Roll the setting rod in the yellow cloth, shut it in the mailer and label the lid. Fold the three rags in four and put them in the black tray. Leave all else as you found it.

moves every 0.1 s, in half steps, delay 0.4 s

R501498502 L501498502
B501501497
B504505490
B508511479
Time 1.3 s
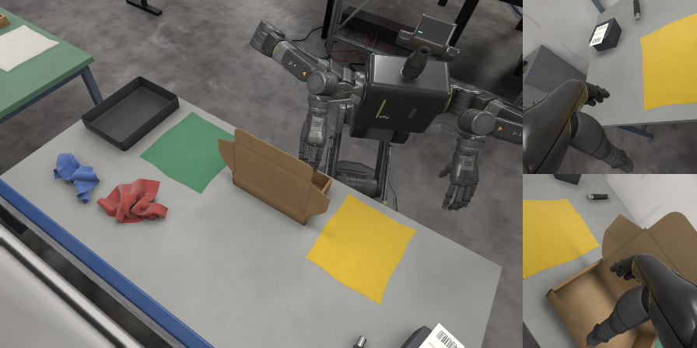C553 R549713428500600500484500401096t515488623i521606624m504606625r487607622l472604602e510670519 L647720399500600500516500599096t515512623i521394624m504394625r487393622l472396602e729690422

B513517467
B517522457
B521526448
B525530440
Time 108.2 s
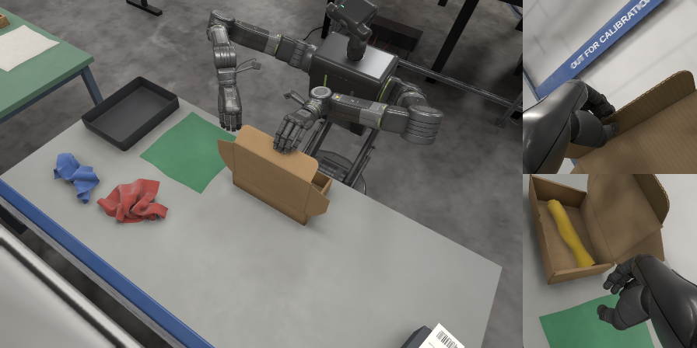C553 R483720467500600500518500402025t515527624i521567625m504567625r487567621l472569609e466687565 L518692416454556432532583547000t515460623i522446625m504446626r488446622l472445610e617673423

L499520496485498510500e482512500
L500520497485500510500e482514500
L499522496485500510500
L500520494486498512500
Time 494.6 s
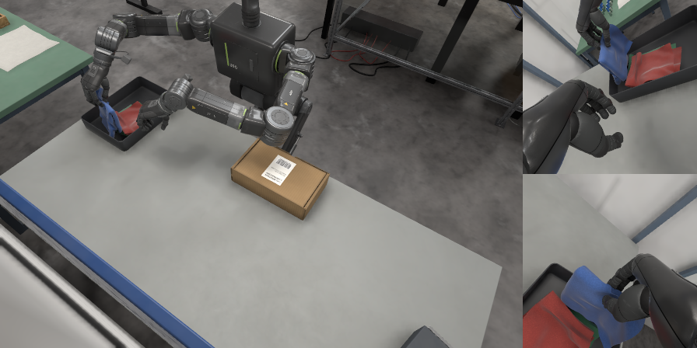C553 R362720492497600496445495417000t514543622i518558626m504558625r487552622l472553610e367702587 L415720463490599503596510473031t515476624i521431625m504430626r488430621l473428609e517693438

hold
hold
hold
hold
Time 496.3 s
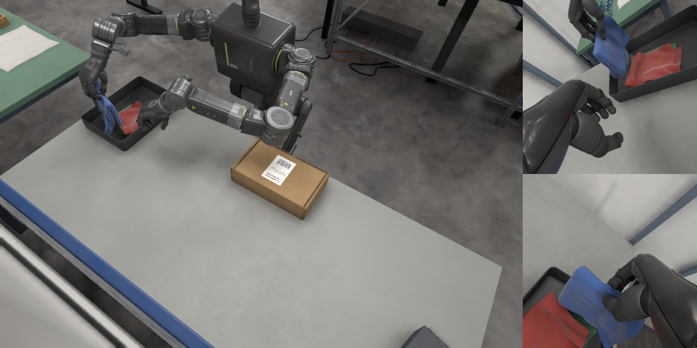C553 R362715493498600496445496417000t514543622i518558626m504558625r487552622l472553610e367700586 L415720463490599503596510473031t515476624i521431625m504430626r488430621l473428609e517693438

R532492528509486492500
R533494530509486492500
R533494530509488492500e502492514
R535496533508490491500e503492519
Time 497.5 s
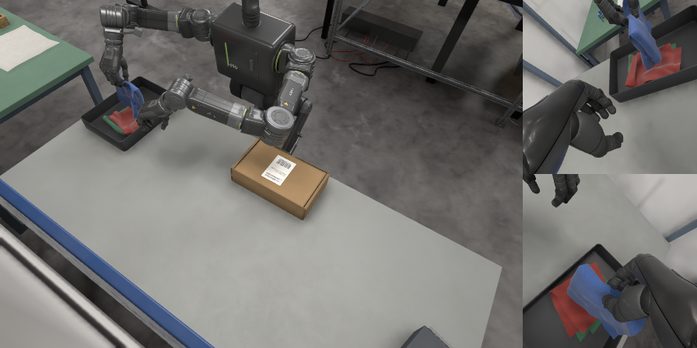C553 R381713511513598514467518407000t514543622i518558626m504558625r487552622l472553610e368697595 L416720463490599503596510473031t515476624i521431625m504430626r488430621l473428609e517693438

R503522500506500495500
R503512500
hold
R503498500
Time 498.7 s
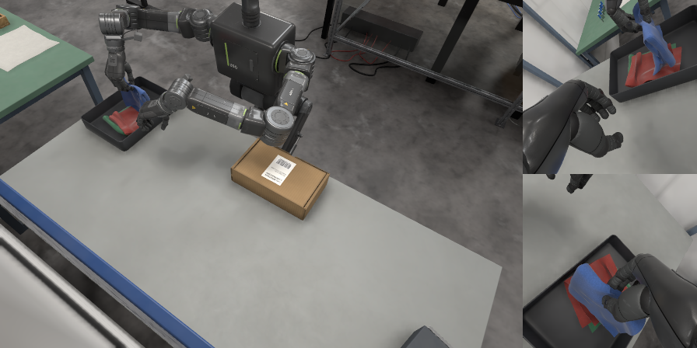C553 R383719514520596521472526408000t514543622i518558625m504557624r487552622l472553610e369698596 L415720463490599503596510473031t515476624i521431625m504430626r488430621l473428609e517693438

hold
hold
hold
hold
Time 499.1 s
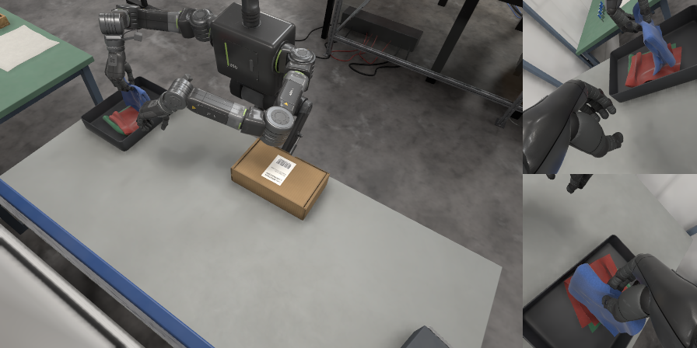C553 R383719514520596521472526408000t514543622i518558625m504557624r487552622l472553610e369698596 L415720463490599503596510473031t515476624i521431625m504430626r488430621l473428609e517693438

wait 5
R502498499 B499500500
R498498494 B497500500
R495496491 B494500500
R494496487 B491500500
R491496484 B488500500
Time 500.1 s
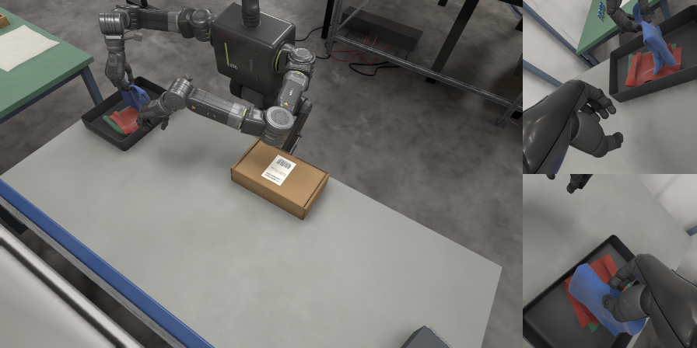C553 R383719514520596521472526408000t514543622i518558625m504557624r487552622l472553610e369698596 L415720463490599503596510473031t515476624i521431625m504430626r488430621l473428609e517693438

R489498481 B486500500
R488498479 B485500500
R488498476 B485500500
R487498475 B485500500
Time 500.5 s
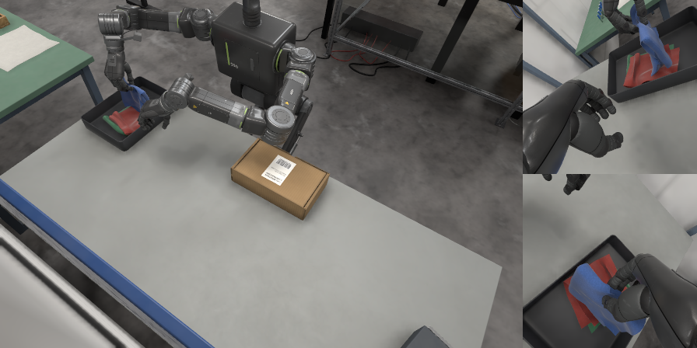C553 R383719513520596521472527408000t514543622i518558625m504557624r487552622l472553610e369699596 L417720465490599503596510473031t515476624i521431625m504430626r488430621l473428609e518693439

R487498475 B486500500
R488498479 B487500500
R490496482 B489500500
R494496487 B491500500
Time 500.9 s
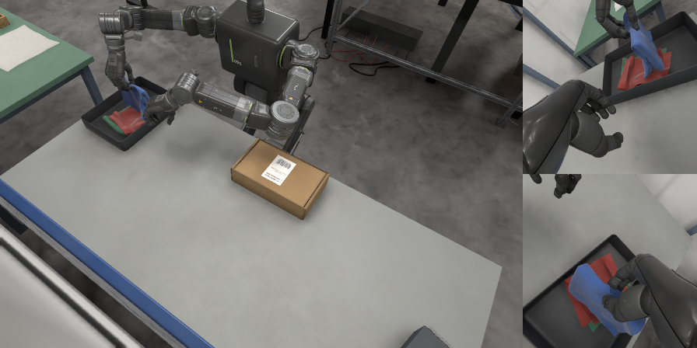C553 R383719514520596521472527408000t514543622i518558625m504557624r487552622l472553610e372700597 L420720470490599503596510473031t515476624i521431625m504430626r488430621l473428609e522693444

R497496490 B493500500
hold
R502498499
hold
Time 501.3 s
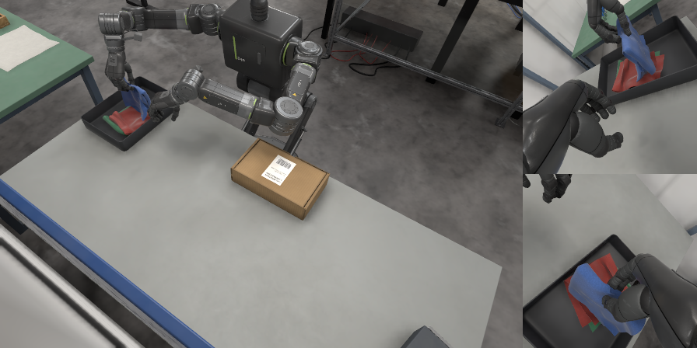C553 R383719514520596521472527408000t514543622i518558625m504557624r487552622l472553610e374700596 L423720475490599503596510473031t515476624i521431625m504430626r488430621l473428609e525693449

hold
hold
hold
hold
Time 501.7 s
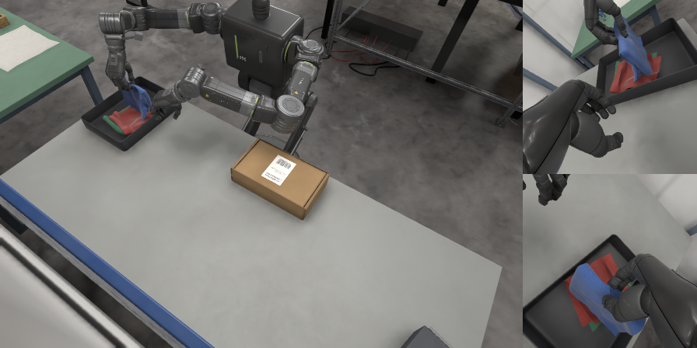C553 R384719514520596521472526408000t514543622i518558625m504557624r487552622l472553610e375700596 L424720476490599503596510473031t515476624i521431625m504430626r488430621l473428609e526693451

hold
hold
hold
hold
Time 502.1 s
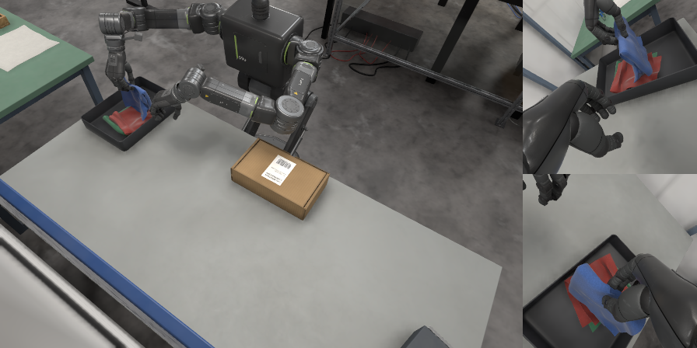C553 R383719514520596521472526408000t514543622i518558625m504557625r487552622l472553610e375700597 L424720476490599503596510473031t515476624i521431625m504430626r488430621l473428609e526693450

R503496500
R500490497498500501500
R498484494497498505500
R494480490494498508500
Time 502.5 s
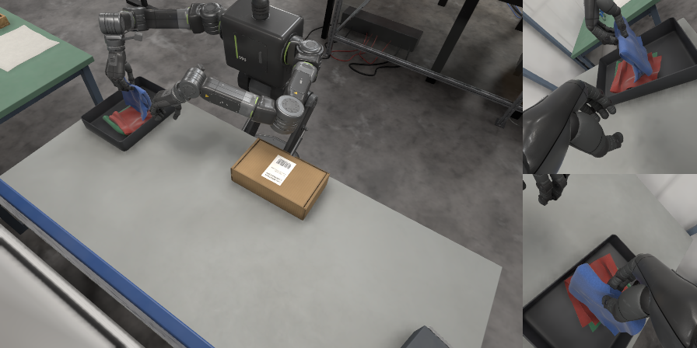C553 R383719514520596521472526408000t514543622i518558625m504557624r487552622l472553610e375700597 L424720476490599503596510473031t515476624i521431625m504430626r488430621l473428609e526693450

R490478485491498511500
R486482480491498511500
R485486479489498509500
R484490477491498508500
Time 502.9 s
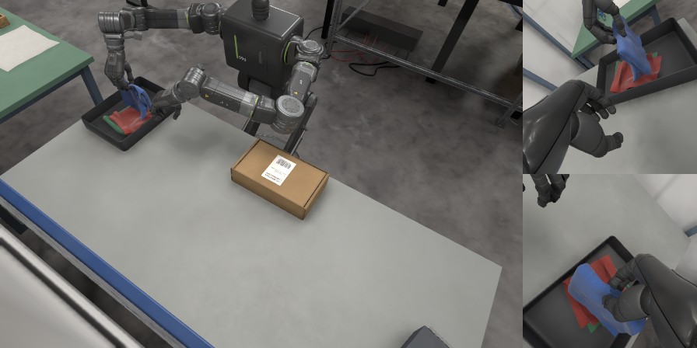C553 R383718513519596520472525407000t514543622i518558625m504557624r487552622l472553610e375700596 L424720476490599503596510473031t515476624i521431625m504430626r488430621l473428609e526693450

R482492476491498508500
R482494473491498508500
R481494474491498508500
R482496476491498508500
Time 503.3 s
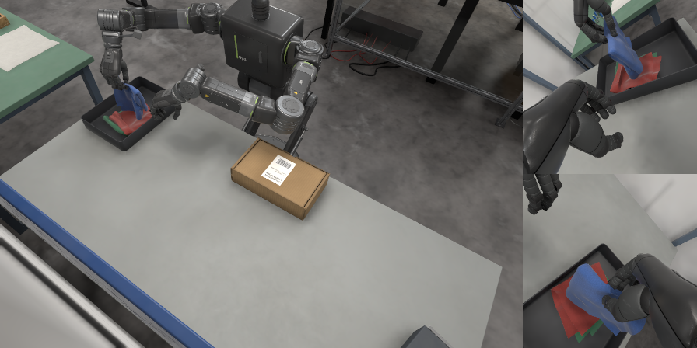C553 R379715509512598514472517405000t514543622i518558626m504557625r487552622l472553610e375700594 L424720476490599503596510473031t515476624i521431625m504430626r488430621l473428609e526693450

R482496476491498508500
R481500474491498508500
R480502473491498508500
R481504474491500508500
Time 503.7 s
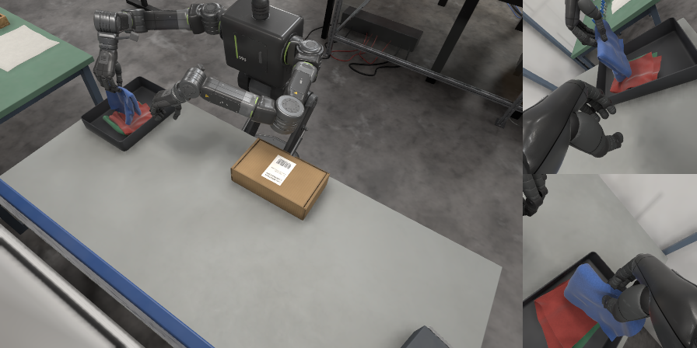C553 R375714503507599508473509404000t514543622i518558626m504557625r487552622l472553610e375700592 L424720476490599503596510473031t515476624i521431625m504430626r488430621l473428609e526693450

R484506477491500508500
R487510482491498508500
R491516486491498508500
R495518491492500506500
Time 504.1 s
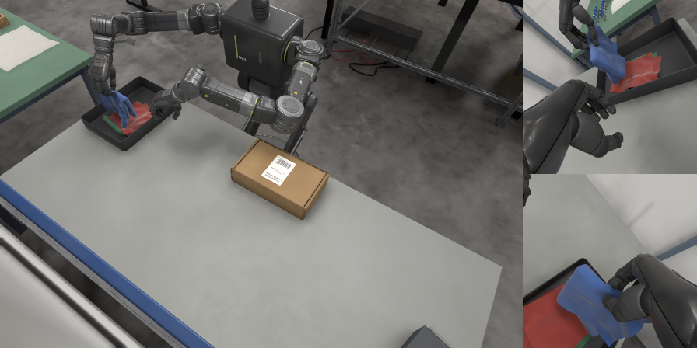C553 R370714498502600502474502403000t514543622i518558626m504557625r487552622l472553610e375701590 L424720476490599503596510473031t515476624i521431625m504430626r488430621l473428609e526693450

R499516496
R502508499497500503500
hold
hold
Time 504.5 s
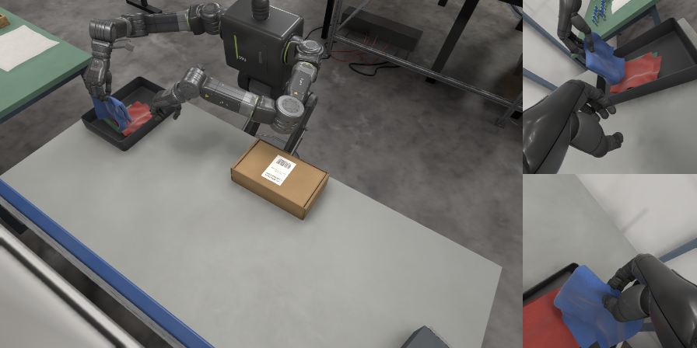C553 R366717493497600495475495403000t514543622i518558626m504558625r487552622l472553610e375703590 L424720476490599503596510473031t515476624i521431625m504430626r488430621l473428609e526693450

hold
hold
hold
hold
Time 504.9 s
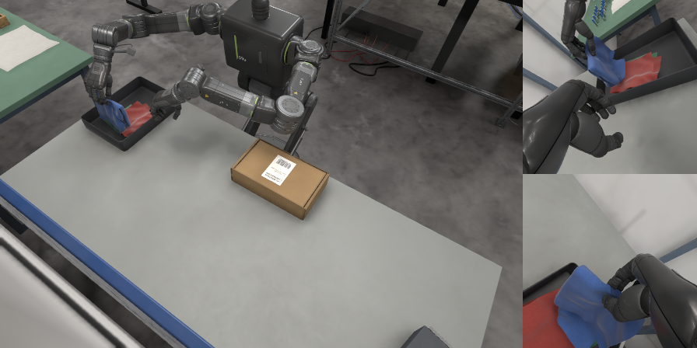C553 R366720492495600493475492404000t514543622i518558626m504558625r487552622l472553610e375705591 L424720476490599503596510473031t515476624i521431625m504430626r488430621l473428609e526693450

hold
hold
hold
hold
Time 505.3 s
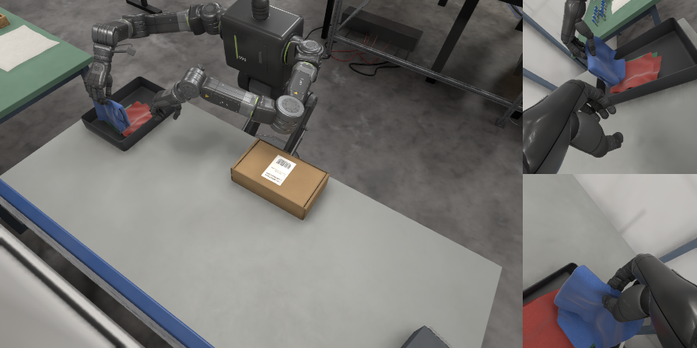C553 R366720492495600493475492404000t514543622i518558626m504558625r487552622l472553610e375705591 L424720476490599503596510473031t515476624i521431625m504430626r488430621l473428609e526693450

hold
hold
hold
hold
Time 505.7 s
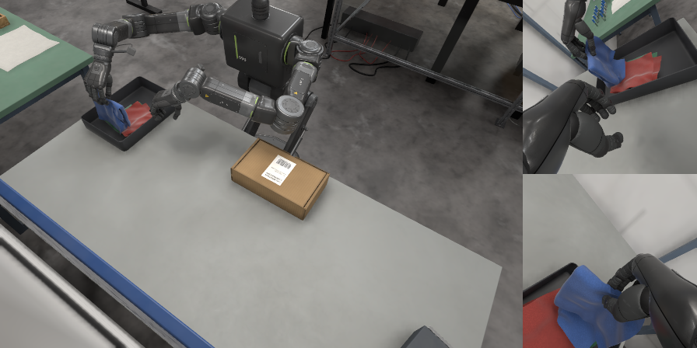C553 R366720492495600493475492404000t514543622i518558626m504558625r487552622l472553610e375705591 L424720476490599503596510473031t515476624i521431625m504430626r488430621l473428609e526693450

hold
R503490500 L507492496504496502500t500502500i500498500m500498500r500498500l500498500
R503480500 L512486490510490502500t500507500i500492500m500493500r500492500l500493500
R506468500502500499500 L519480482514484504500t500512500i500488500m500488500r500488500l500489500
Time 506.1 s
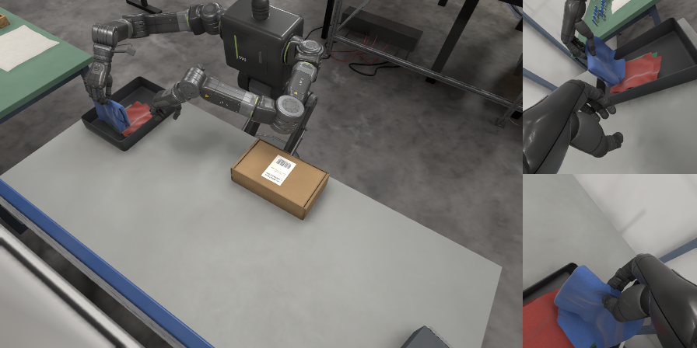C553 R366720492495600493475492404000t514543622i518558626m504558625r487552622l472553610e375705591 L424720476490599503596510473031t515476624i521431625m504430626r488430621l473428609e526693450

R506462500 L523476475518482506500l500490500
R506460500 L523472475521480506500
R506462500503498500500 L523472475522480505500
R506464500 L520472478521478503500
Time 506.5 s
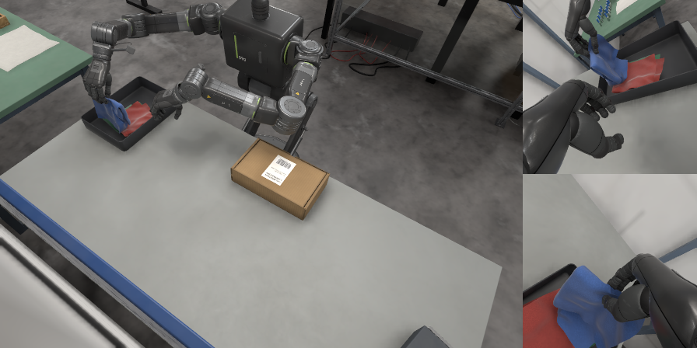C553 R366717492495600493475492404000t514543622i518558626m504558625r487552622l472553610e375704590 L425719475489599507597512478038t515479624i521426625m504426626r488426621l473424609e527693450

R506468500e499484490 L518476477519478505500
R506470500502500499500e499482490 L516476479521480506500
R506472500 L515476480521480506500
R509476498502498499500 L513474481521480506500
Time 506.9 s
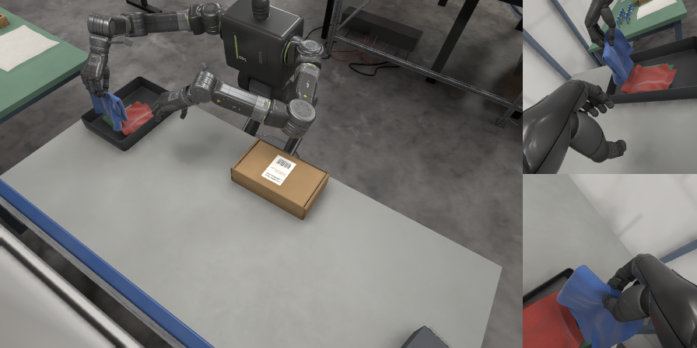C553 R367710492496600495476494403000t514543622i518558626m504557625r487552622l472553610e375701587 L429713470483597520598518494055t515488624i521419625m504418626r488418621l473416609e534694448

R510478497 L511474483519478505500
R515480496 L509474482521478503500
R518480493502500499500 L509476482519480505500
R524482491502498499500 L507476481521480506500
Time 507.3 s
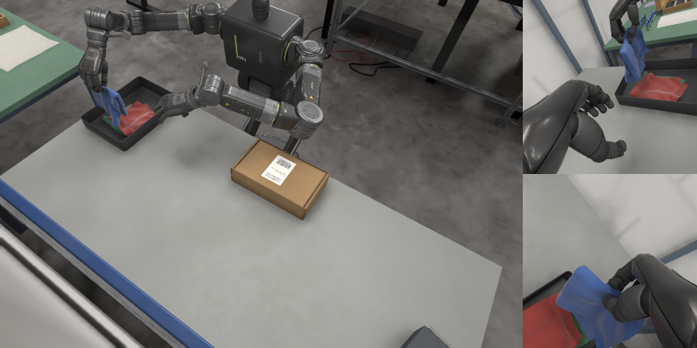C553 R367705492496600495476495403000t514543622i518558626m504558625r487552622l472553610e375698585 L432709466476592530597521512055t515488624i521419625m504418626r488418621l473416609e540695447

R528482487 L507476481521480506500
R531484484 L506476482521478506500e517494499
R533486483503500500500 L504476483519478505500
R534486482502498499500 L503478485519480505500
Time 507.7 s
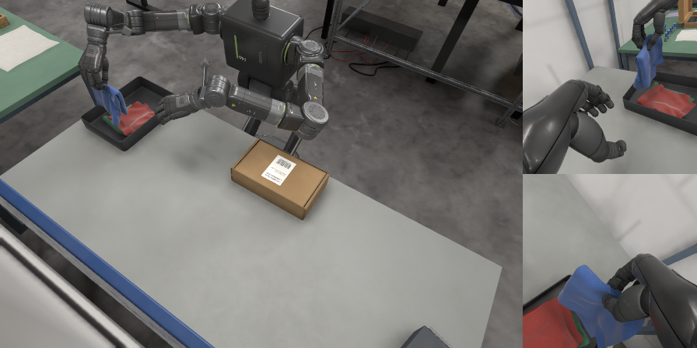C553 R370701491497600496477496403000t514543622i518558626m504557625r487552622l472553610e375696582 L433704463468586539593521530055t515488624i521419625m504418626r488418621l473416609e544695447

R534488482502498499500 L503480485521480506500
R534492482 L503484487521480506500
R536494480 L499484490519480505500
R534494479502500499500 L498486491518480503500
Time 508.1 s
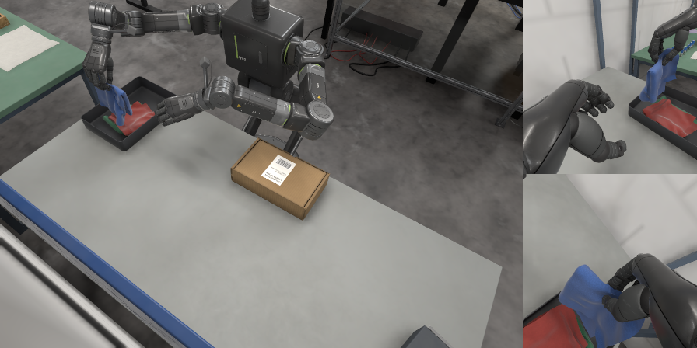C553 R376698488498600497477497403000t514543622i518558626m504557625r487552622l472553610e376695578 L433699459458578546586519547055t515488624i521419625m504418626r488418621l473416609e548695447

R534496479 L495486494517482504500
R536498478502498499500 L492488494515484506500
R539500478 L491488495515484506500
R539498475 L489490499515484503500
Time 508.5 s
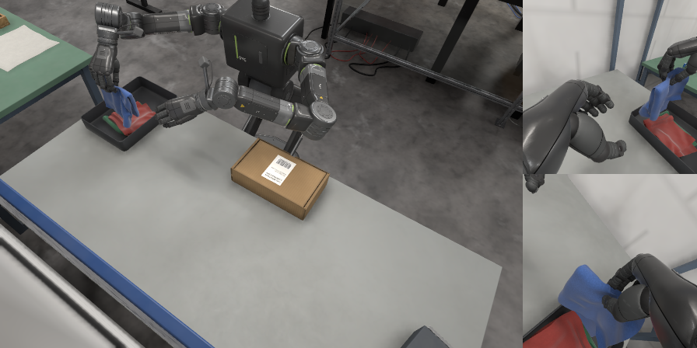C553 R383697483498600498478498402000t514543622i518558626m504557625r487552622l472553610e377694572 L432695456448570550578514561055t515488624i521419625m504418626r488418621l473416609e550695447

R541498474e510490471 L487490500515484503500
R543498474 L484492503515484503500
R545500473502498499500 L484492503515484506500
R539500478 L487494503511488504500
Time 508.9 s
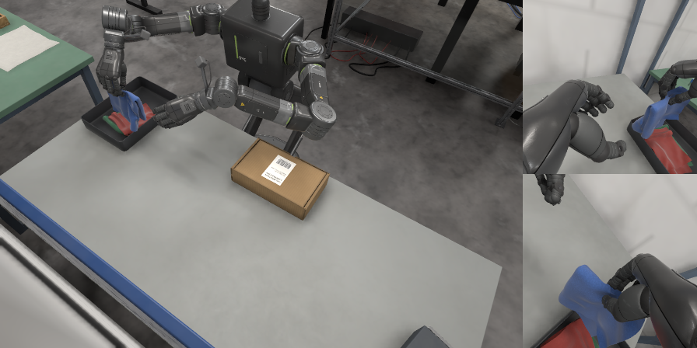C553 R390697479499600499479499402000t514543622i518558626m504557625r487552622l472553610e378693566 L430693455440562551569509571055t515488624i521419625m504418626r488418621l473416609e550695447

R528500484 L491496502508492504500
R515498493 L494496502504496502500
hold
hold
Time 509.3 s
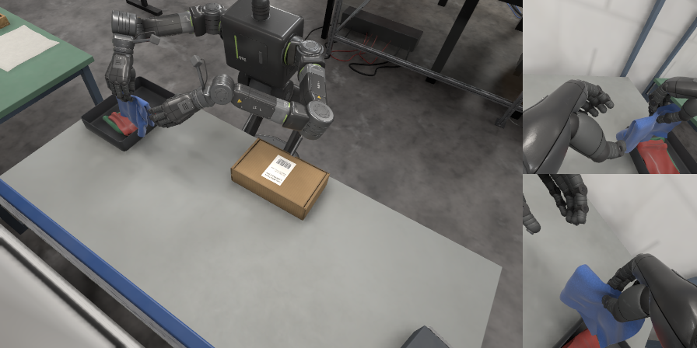C553 R399698473500600500480500402000t514543622i518558626m504557625r487552622l472553610e381691560 L426691455433555550561502579055t515488624i521419625m504418626r488418621l473416609e548694447

hold
hold
hold
hold
